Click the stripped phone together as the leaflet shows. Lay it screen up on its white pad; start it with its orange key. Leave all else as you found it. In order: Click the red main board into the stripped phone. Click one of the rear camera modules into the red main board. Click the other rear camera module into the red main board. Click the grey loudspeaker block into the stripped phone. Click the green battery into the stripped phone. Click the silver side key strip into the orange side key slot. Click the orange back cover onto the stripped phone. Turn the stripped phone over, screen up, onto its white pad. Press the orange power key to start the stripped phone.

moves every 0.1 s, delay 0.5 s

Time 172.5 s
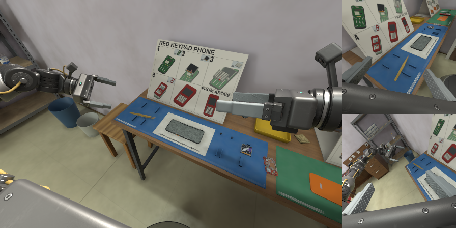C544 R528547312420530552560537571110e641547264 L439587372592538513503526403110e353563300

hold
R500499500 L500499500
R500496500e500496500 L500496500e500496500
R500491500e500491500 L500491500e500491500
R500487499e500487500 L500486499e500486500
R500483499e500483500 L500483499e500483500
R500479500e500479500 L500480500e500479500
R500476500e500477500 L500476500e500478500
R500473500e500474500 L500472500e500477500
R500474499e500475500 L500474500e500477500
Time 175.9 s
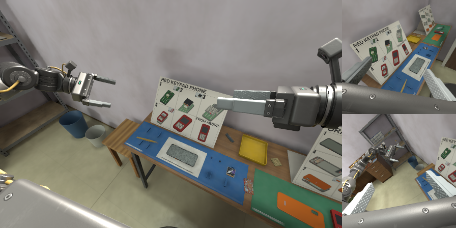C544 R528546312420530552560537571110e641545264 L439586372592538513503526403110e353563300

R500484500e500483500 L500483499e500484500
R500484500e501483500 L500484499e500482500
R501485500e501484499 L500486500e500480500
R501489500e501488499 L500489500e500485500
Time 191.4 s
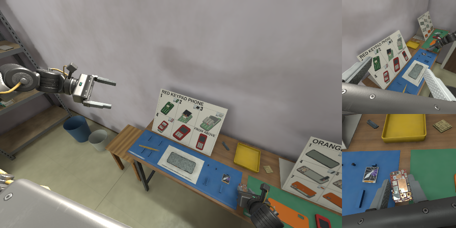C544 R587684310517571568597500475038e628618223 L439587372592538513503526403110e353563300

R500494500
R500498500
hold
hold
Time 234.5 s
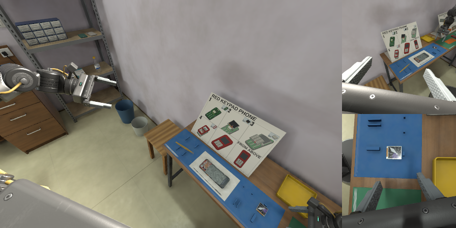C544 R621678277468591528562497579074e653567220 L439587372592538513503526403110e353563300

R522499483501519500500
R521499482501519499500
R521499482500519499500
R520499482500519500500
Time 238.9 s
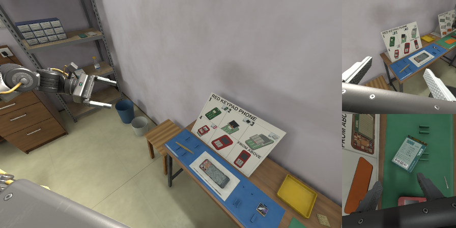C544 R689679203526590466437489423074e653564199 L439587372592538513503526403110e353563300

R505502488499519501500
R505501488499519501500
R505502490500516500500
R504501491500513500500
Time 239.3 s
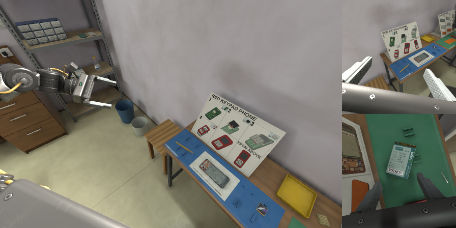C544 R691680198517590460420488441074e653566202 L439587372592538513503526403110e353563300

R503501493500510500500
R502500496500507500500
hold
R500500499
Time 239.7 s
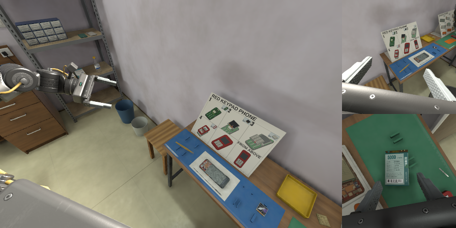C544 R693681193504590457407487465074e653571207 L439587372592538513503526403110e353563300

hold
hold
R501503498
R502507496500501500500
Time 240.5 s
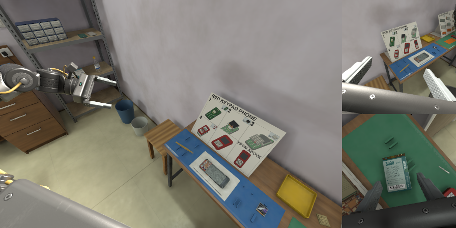C544 R694682190498590457403487478074e652576210 L439587372592538513503526403110e353563300

R500508497
R501504499
R501502500
hold
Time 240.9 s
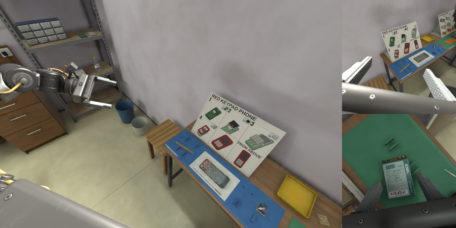C544 R695687187497590457403486479074e650581213 L439587372592538513503526403110e353563300

hold
hold
R500500500500500500495
hold
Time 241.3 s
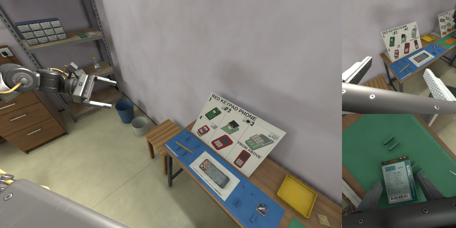C544 R695690186496590457403487480074e648587215 L439587372592538513503526403110e353563300

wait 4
R500500500500500500495
hold
R500500500500500500495
hold
R500500500500500500495
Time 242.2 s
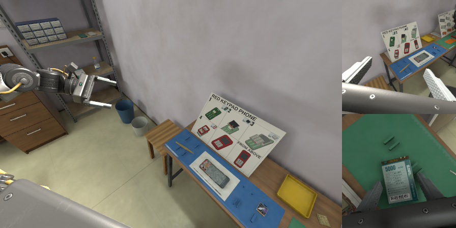C544 R695690186497590457403487480071e648587215 L439587372592538513503526403110e353563300

hold
hold
hold
hold
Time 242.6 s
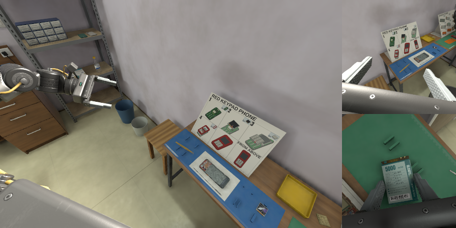C544 R695690186497590457403487480062e648587215 L439587372592538513503526403110e353563300

hold
R500496500
R500492500
R499487501500499500500
R496484503500498500500
R492483507500495500500
R487485512500491500500
R482490517500486500500
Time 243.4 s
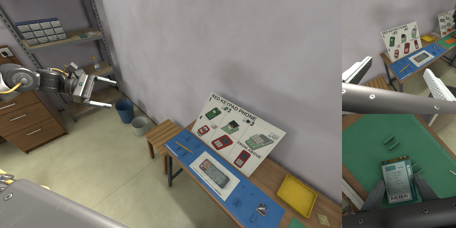C544 R695689186497590457403487480062e648587215 L439587372592538513503526403110e353563300

R478494522500483500500
R477496524500482500500
R476497524500481500500
R475498525501481500500
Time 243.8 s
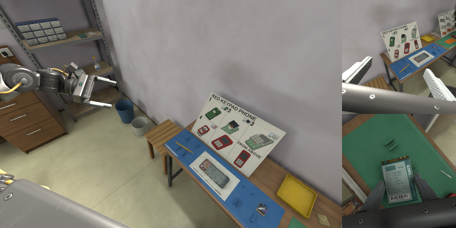C544 R693683189500590456404487475062e651577209 L439587372592538513503526403110e353563300

R475498525501481500500
R476498525501481500500e501495502
R476498524500481499500
R476498525501481499500
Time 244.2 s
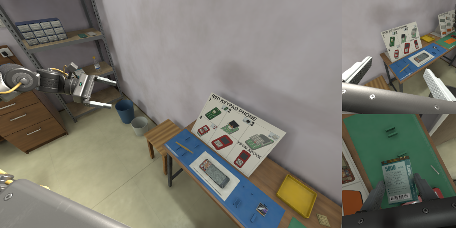C544 R684680198511590458413488451062e653568202 L439587372592538513503526403110e353563300

R475498525501481500500
R476498525501482500500
R476498525500481500500
R476498524500481500500
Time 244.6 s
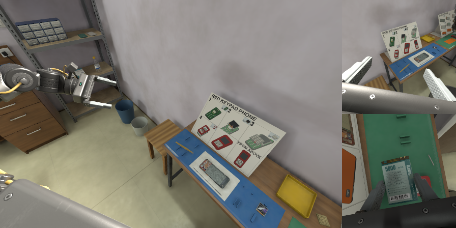C544 R674679209523590464431489429062e653565201 L439587372592538513503526403110e353563300

R475499524501481500500
R475499525501481500500
R475499525500481500500
R476499524500481500500
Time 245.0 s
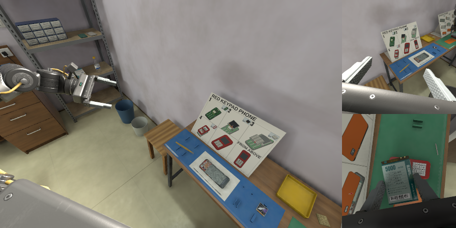C544 R664678220533590472453490412062e653565203 L439588372592538513503526403110e353563300

R476499524501481500500e499506519
R476499524501481500500
R476499526501481500500
R476500525501481500500
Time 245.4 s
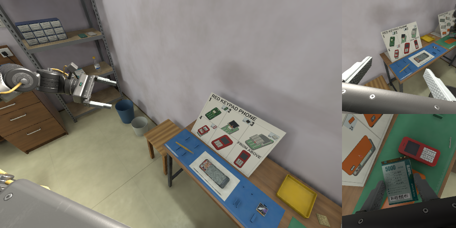C544 R653677230539590484480491402062e653568208 L439588372592538513503526403110e353563300

R475500524501481500500
R475500524501481501500
R476500525501481501500
R476500525501481500500
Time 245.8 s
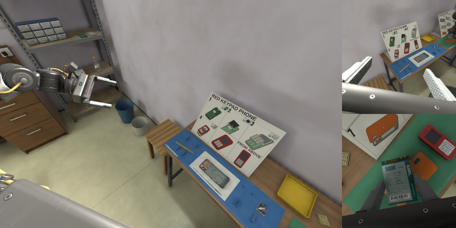C544 R643677241543590496508492401062e653571216 L439587372592538513503526403110e353563300

R475500525501481500500
R475500525501481500500e496505516
R475500525501481501500
R476500525500481501500
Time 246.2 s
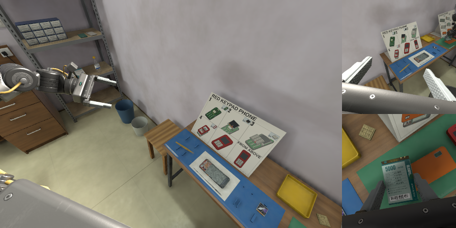C544 R633677251541591509536493407062e652575223 L439587372592538513503526403110e353563300

R475501524500481501500
R475501525501481501500
R475501525501481501500
R475501525501481501500
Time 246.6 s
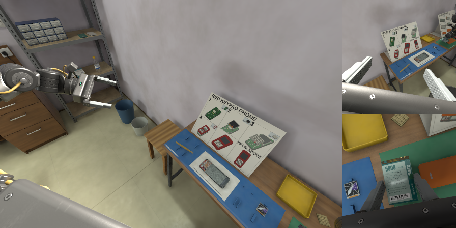C544 R621677264536590523563494423062e650578231 L439587372592538513503526403110e353563300

R475501525501480501500e496502510
R475501525501480501500e496501512
R475501525500481501500e495504513
R476501525500481501500e494504514
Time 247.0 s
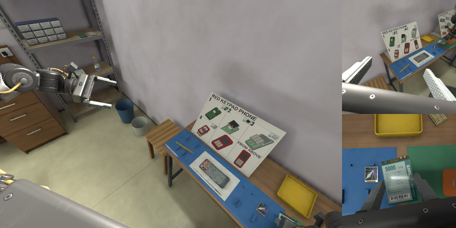C544 R612678273529591531580495440062e648580234 L439587372592538513503526403110e353563300

R476502524500481501500e494502516
R475502525501481501500e493502517
R475502525501481501500
R476502524500481501500
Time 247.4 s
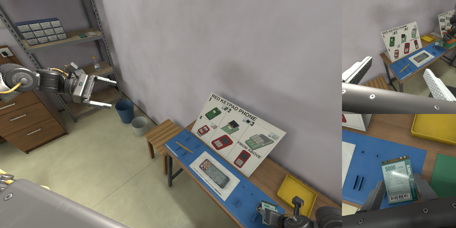C544 R602679284518591538594496466062e647582239 L439587372592538513503526403110e353563300

R476502524500481501500
R476502525500481501500
R476502525500481501500
R476502525500481501500
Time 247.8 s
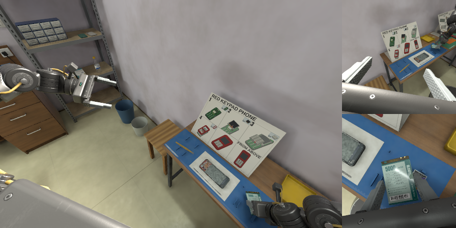C544 R591680295506591542600497493062e644583246 L439588372592538513503526403110e353563300

R475502524500481501500e485498526
R475502524500481501500
R476502524500481501500
R479502521499483501500
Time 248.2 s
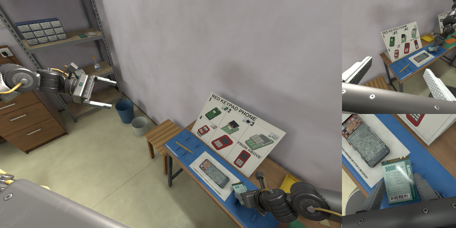C544 R581681305493591541598498521062e640584255 L439588372592538513503526403110e353563300

R483501518499486500500
R488501513500490500500
R492501508500494500500
R496500504500497500500
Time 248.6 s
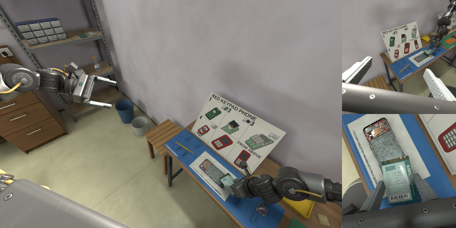C544 R571682316480591537588499548062e634584266 L439587372592538513503526403110e353563300

hold
hold
R498502503
R495505507
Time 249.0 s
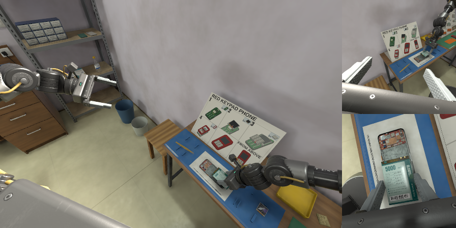C544 R564683323473591532577500564062e628583274 L439587372592538513503526403110e353563300

R492508512
R490510515
R492510513
R495508508501500500500
R498505503
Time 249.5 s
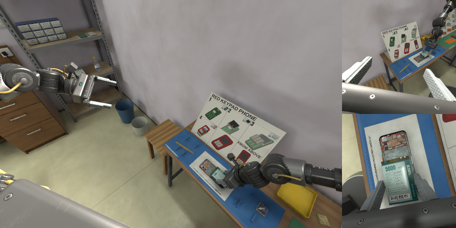C544 R563683324473591532576500565062e626583275 L439587372592538513503526403110e353563300

R500503501
R500501500
R500500500500500500510
R500500500500500500507
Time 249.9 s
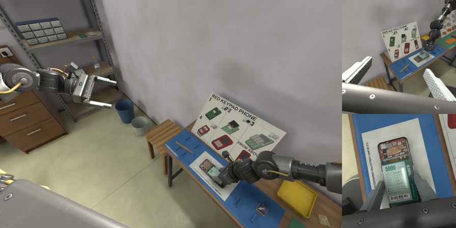C544 R560687330473591531576500565062e621586279 L439587372592538513503526403110e353563300

hold
R500500499
hold
hold
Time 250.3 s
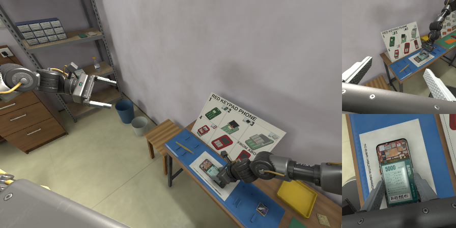C544 R559689331473591532576500565062e619588280 L439587372592538513503526403110e353563300

hold
R500498500
R500497500
R500496501
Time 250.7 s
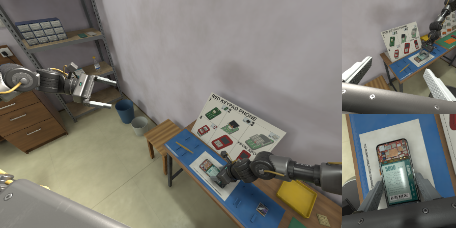C544 R559689331473591532576500565069e620588280 L439587372592538513503526403110e353563300

R499498501500500500460
R497500504500500500460
R495502506500500500460
R496504505500500500462
R498506502
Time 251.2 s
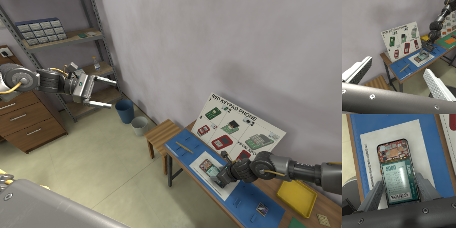C544 R559688331473591532576500565069e620587280 L439587372592538513503526403110e353563300

R500507500
R500509499
R500510499
R501511500
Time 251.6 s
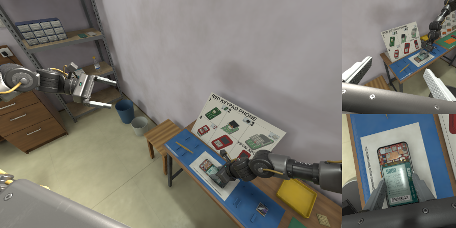C544 R558688332473591532576500565048e618588281 L439587372592538513503526403110e353563300

hold
R501510500499500500500
hold
hold
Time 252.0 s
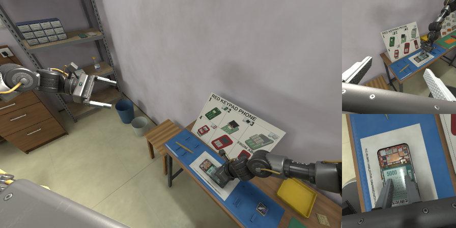C544 R557689334473590533576499565025e618589282 L439587372592538513503526403110e353563301

R501507500
R501503500
R501495500
R501487498500500500521
R502480493500501500500e509484500
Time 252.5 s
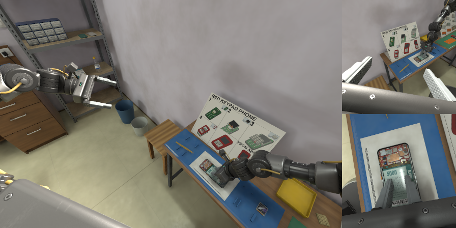C544 R557689334472590533576500565025e618589282 L439587372592538513503526403110e353563301

R505479485499503499500
R509483475498505499500
R513489466498507499500
R516494457498508498500
